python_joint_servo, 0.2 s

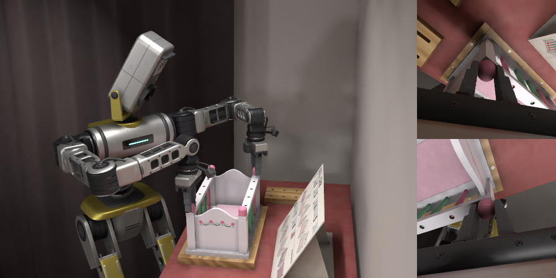R joints 91 7 -84 102 -88 95 -119, 339 52 193, 0 1 -100, 57 -83 0, 26. L joints 99 108 -89 133 95 -99 96, 243 411 192, 0 0 -100, 95 -32 0, 26. Torso joints 370. Base. Camera 1654 -784 951, -78 54 -32, 58 81 -3
right.servo_j([1.588, 0.115, -1.465, 1.784, -1.533, 1.666, -2.070])
right.gripper.move(0.026)
left.servo_j([1.728, 1.893, -1.548, 2.314, 1.654, -1.728, 1.671])
left.gripper.move(0.026)
torso.move(0.370)
base.move(0.000, 0.000, 0.000)

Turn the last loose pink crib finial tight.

right.servo_j([1.590, 0.115, -1.468, 1.785, -1.533, 1.663, -1.869])
right.gripper.move(0.000)
left.servo_j([1.760, 1.893, -1.575, 2.313, 1.649, -1.737, 1.471])
left.gripper.move(0.000)
